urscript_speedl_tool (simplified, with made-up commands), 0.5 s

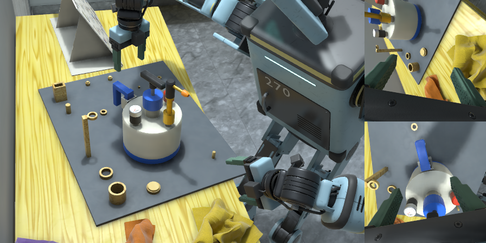R -107 810 1160, -2 100 1, 69 1 72, 80. L 188 876 774, -48 62 62, 38 79 -48, 90. Base. Camera 1911, 4 67 74, 100 -6 0

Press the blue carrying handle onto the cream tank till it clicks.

right: speedl(in_tool([-0.001, 0.001, -0.018, 0.00, 0.00, 0.00]), a=5)
right: rq_move(69)
left: speedl(in_tool([0.000, 0.000, 0.000, 0.00, 0.00, 0.00]), a=5)
left: rq_move(46)
set_base([0.000, 0.000, 0.000])
